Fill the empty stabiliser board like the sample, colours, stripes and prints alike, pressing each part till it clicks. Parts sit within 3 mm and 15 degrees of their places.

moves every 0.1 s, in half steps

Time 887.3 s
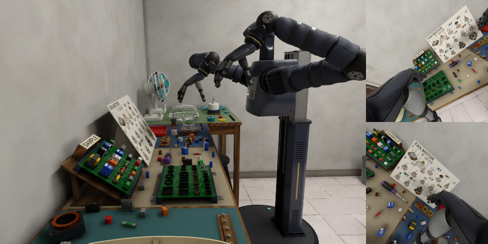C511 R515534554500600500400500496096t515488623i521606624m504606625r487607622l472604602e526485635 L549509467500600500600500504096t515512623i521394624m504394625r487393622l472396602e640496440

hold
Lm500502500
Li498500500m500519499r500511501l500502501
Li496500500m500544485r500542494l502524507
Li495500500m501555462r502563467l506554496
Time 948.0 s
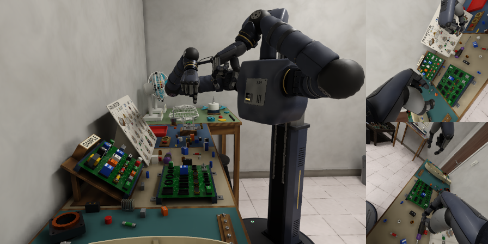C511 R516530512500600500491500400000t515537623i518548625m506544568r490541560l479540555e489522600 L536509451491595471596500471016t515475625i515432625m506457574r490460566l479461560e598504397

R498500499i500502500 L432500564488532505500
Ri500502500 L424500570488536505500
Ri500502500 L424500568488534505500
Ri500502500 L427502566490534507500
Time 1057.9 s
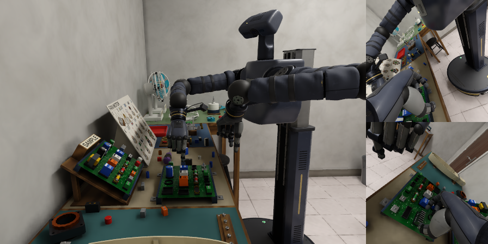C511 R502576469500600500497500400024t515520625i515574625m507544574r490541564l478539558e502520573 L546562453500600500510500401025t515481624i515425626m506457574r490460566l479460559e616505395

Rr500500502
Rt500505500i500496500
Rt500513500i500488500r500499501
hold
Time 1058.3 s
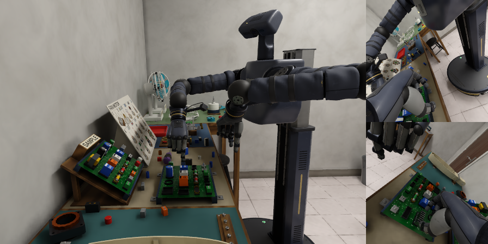C511 R502576469500600500497500400013t515528625i515567626m507544574r490540566l478540559e502520573 L546562453500600500510500401025t515481624i515425626m506457574r490460566l479460559e616505395

Rt500502500i500498500
Rt501506498i501494498m500500498r500500498l500500499
Rt500501499i500498499m499500500r500501500l500499501
Rt501506499i501493499m500500499r500500499l501500499
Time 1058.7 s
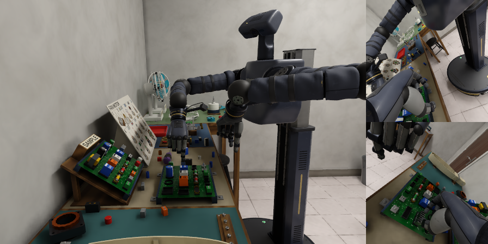C511 R502576469500600500497500400005t515533623i516561624m506544573r490540565l478539559e502520573 L546562453500600500510500401025t515481624i515425626m506457574r490460566l479460559e616505395

Rt500505499i500495499m500500497r500500497l501500497
Rr500500497l501500497
Rt499498501i499502501m500500502r500500502l500500502
Rt500498501i500502501m500500503r500500503l500500503
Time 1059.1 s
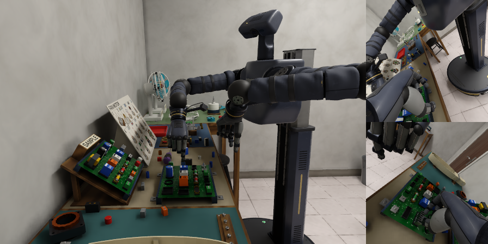C511 R502576469500600500497500400000t515536623i516559624m507544572r490540565l479539558e502520573 L546562453500600500510500401025t515481624i515425626m506457574r490460566l479460559e616505395

Rt500497501i500503501
Rt500502500i500499500
R499502502t500499501i500501501
hold
R500502500
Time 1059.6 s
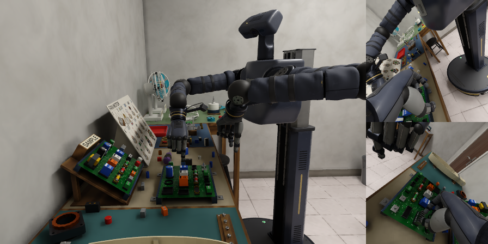C511 R502576469500600500497500400003t515534625i516560626m507544574r490540566l479539559e502520573 L546562453500600500510500401025t515481624i515425626m506457574r490460566l479460559e616505395

Rt500499500
R500502500
hold
R500502500
R500502500
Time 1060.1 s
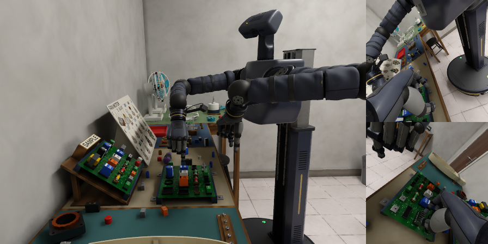C511 R502576469500600500497500400004t515533625i516560626m507544574r490540566l479539559e502520573 L546562453500600500510500401025t515481624i515425626m506457574r490460566l479460559e616505395

R502506501
R502512501
R499526504i499500500
R500542506
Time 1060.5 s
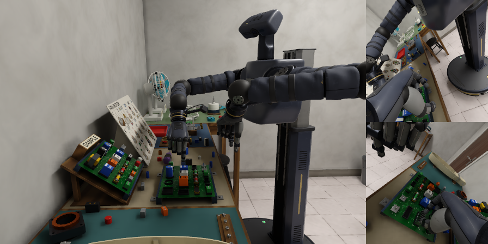C511 R502577469500600499497499400004t515532625i516559625m507544574r490540566l479539559e502521573 L547562453499600500510500401025t515481624i515425626m506457574r490460566l479460559e616505395

R498544506
Re502514501
hold
hold
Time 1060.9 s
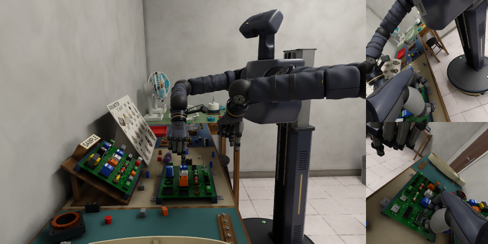C511 R502577469500600498497498400004t514533624i516560626m507544574r490540566l479539559e502521573 L547562453499600500510500401025t515481624i515425626m506457574r490460566l479460559e616505395

R498518501t501497501i499503500
R498494501i499504500 L494502500
R498468499 L492500521
R498442501t501498500e496462505 L493498548
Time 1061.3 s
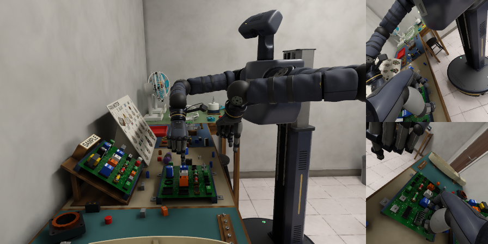C511 R502576469501600500497500400007t515531625i515563625m507544574r490540566l479539559e502519573 L546562454500600500510500401025t515481624i515425626m506457574r490460566l479460559e614507395

R498420508i500500499 L491498574
R492404512t500500499i500499500 L486500592
R484398518 L482500599
R476400526 L482500601e387572518
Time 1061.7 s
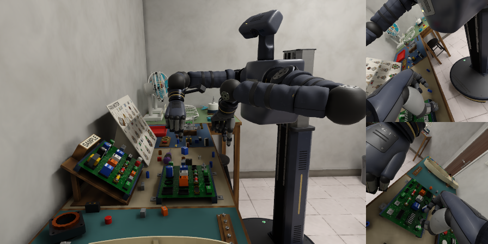C511 R500555471500600500497500400008t515531624i515563625m507544574r490540566l479539559e501509576 L543562474500600500510500400025t515481624i515425626m506457574r490460566l479460559e597522394

R466406538 L483500603
R459414549 L485500604
R449430560e501470542 L482500605
R443446569e501478548 L483498603
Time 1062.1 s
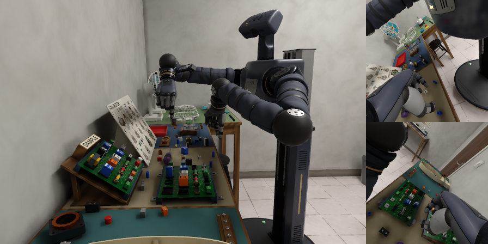C511 R491536482500600500497500400008t515531624i515563626m507544574r490540566l479539559e501501584 L539562497500600500510500400025t515481624i515425626m506457574r490460566l479460559e570535403

R436460577e500494550 L483498603
R433476581e501502548 L483500603
R431488582e503508549 L485500604
R429496582e504512545 L484500601
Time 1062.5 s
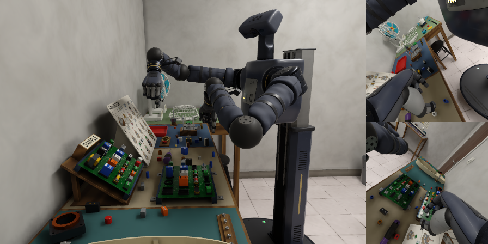C511 R476529499500600499497499400008t515531624i515563626m507544574r490540566l479539559e502501595 L535562520500600499510499401025t515481624i515425626m506457574r490460566l479460559e546542422

R429500582e504512538 L484500601
R431500582e503506532 L484500601
R431500582e505506526 L484500601
R433500581e501504517 L484502601
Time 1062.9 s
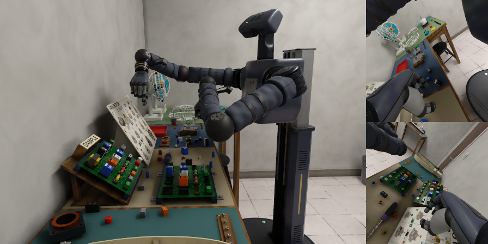C511 R462529515500600499497499400008t515531624i515563626m507544574r490540566l479539559e502503603 L531562539500600499510499401025t515481624i515425626m506457574r490460566l479460559e531543444

R437500574e501500511 L484504601
R446500564 L484510599
R459500549 L485520598
R472500532 L485530596e486492579
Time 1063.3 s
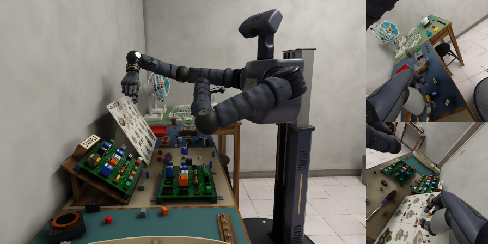C511 R448529532501600499497499400008t515531624i515563626m507544574r490540566l479539559e503503605 L527565565500600499510499401025t515481624i515425626m506457574r490460566l479460559e525542466

R487500515502498501500 L487546588502502501500e484470564
L487560575e486464550
L488568551e496488534
R501500498 L492566529e509522521
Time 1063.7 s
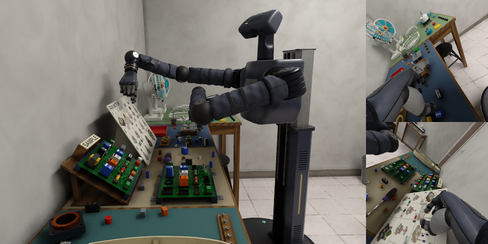C511 R446529534500600500498500400008t515531624i515563626m507544574r490540566l479539559e503503604 L524577582500600499509499400025t515481624i515425626m506457574r490460566l479460559e522537478

L496554513e510530507
L499540504
L500522500
hold
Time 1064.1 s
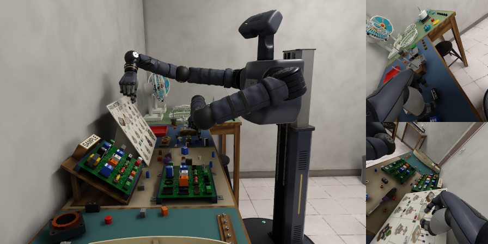C511 R446529534500600500498500400008t515531624i515563626m507544574r490540566l479539559e503503604 L523586584500600500509500400025t515481624i515425626m506457574r490460566l479460559e524542480

hold
hold
R500500500 L507512498500502500500
L511524497500506500500t500495500i500505500
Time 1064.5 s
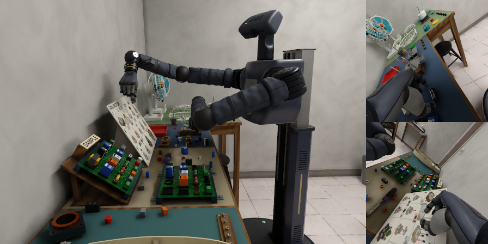C511 R446529534500600500498500400008t515531624i515563626m507544574r490540566l479539559e503503604 L525588583500600500508500400025t515481624i515425626m506457574r490460566l479460559e524543480

L509522498
L504512499t500495500i500506500
Lt500496500i500506500
L500500500t500496500i500506500
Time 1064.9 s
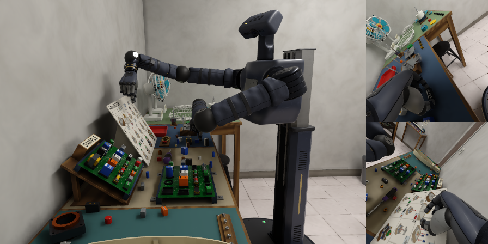C511 R446529534500600500498500400008t515531624i515563626m507544574r490540566l479539559e503503604 L525590583500600500507500400017t515476625i515431626m506457574r490460566l479460559e525544479

Lt500498499i500503499
Lt501493498i501507498m500500498r500500498l500500499
L500498500t501488497i502512496m500500497r500500497l500500497
L501482498t501489498i501510498m500500497
L499464489501500498500t501491498i501509498m500500497r500500497l501500497
L494456463499500498500i500508498m500500497r500500497
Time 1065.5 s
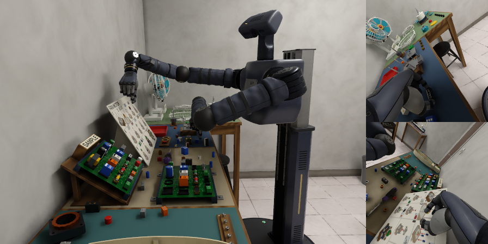C511 R446529534500600500498500400008t515531624i515563626m507544574r490540566l479539559e503503604 L525588583500600500507500400015t515475624i515433625m507457571r490460563l479460557e524543478

L491456435497502495500t500492499i501508498m500500497l500500498
L488468411m500500497r500500497l500500498
L487484399499502496500t500493499m500500497l500500498
L487494394497504495500i501507498m500500497r499500497l500499498e515488402
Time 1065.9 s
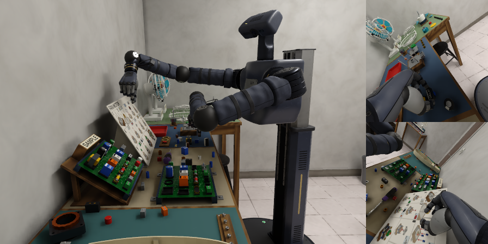C511 R446529534500600500498500400008t515531624i515563626m507544574r490540566l479539559e503503604 L523580564503600499506499400016t515476624i515433625m507456567r491460559l479460554e524539461

L487498394497504495500m500500497r499499498e521486404
L486500396497502495500m500499498l500499499
L487500394497502495500r500498499l500499499
L487500394497502495500
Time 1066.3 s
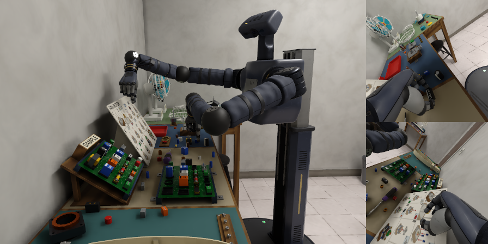C511 R446529534500600500498500400008t515531624i515563626m507544574r490540566l479539559e503503604 L520579540506600497503497400016t515476624i515433625m507456564r490459557l478459552e531537440

L487500394497502495500
L487502394495502495500
L486500396495502495500
L486500396497502495500
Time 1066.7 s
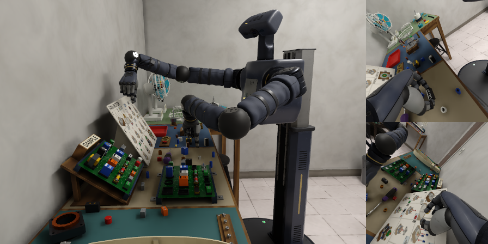C511 R446529534500600500498500400008t515531624i515563626m507544574r490540566l479539559e503503604 L518579517509599495502495400016t515476624i515433625m507456564r490458557l478459552e542535422

L484500396497502495500e552480440
L485502394497502495500
L487502394497502495500
L486502396495504495500
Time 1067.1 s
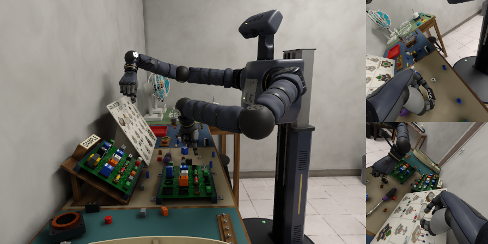C511 R446529534500600500498500400008t515531624i515563626m507544574r490540566l479539559e503503604 L515580493513599494500494400016t515476624i515433625m507456564r490458557l478459552e555532410

L487502401
L489504416497502497500
L491506431
L493506452499500498500
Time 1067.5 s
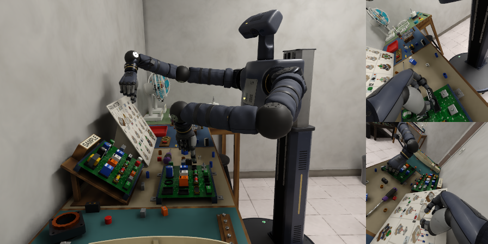C511 R446529534500600500498500400008t515531624i515563626m507544574r490540566l479539559e503503604 L512580473515599492498492400016t515476624i515433625m507456564r490458557l478459552e563530405

L494506469499500498500e508492494
L498504485
Li501506499
hold
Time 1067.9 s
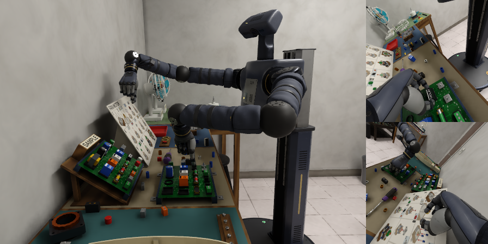C511 R446529534500600500498500400008t515531624i515563626m507544574r490540566l479539559e503503604 L512581469516598492498492400016t515476624i515433625m507456564r490458557l478459552e564529404

hold
L499504502498500499500
L501508502
L499510504
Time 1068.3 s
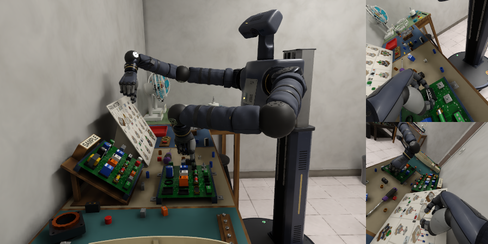C511 R446529534500600500498500400008t515531624i515563626m507544574r490540566l479539559e503503604 L512582469516598491498491400016t515475624i516432625m507456564r490458557l478459552e564529404

L496508505499500502500
L499506504502500507500
L504504501507500512500
L507502496511500520500
